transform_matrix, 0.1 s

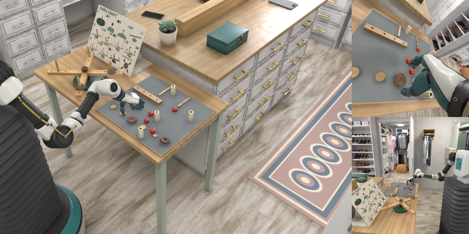R 464 -444 884, 1 0 -100, 83 -56 1, 72, tips 15 3 124, 24 90 126, 6 90 125, -10 40 66, -21 39 60. Base. Camera -628 -1217 2088, 66 32 -69, 45 -89 2
matrix: 0.560 0.829 0.009 0.464 0.829 -0.560 0.000 -0.444 0.005 0.008 -1.000 0.884; gripper: 0.072; thumb: 0.015 0.003 0.124; index: 0.024 0.090 0.126; middle: 0.006 0.090 0.125; ring: -0.010 0.040 0.066; little: -0.021 0.039 0.060
base: 0.000 0.000 0.000

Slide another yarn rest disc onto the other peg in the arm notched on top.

matrix: 0.567 0.824 0.001 0.464 0.824 -0.567 -0.002 -0.443 -0.001 0.002 -1.000 0.873; gripper: 0.066; thumb: 0.015 0.009 0.124; index: 0.024 0.086 0.126; middle: 0.006 0.085 0.125
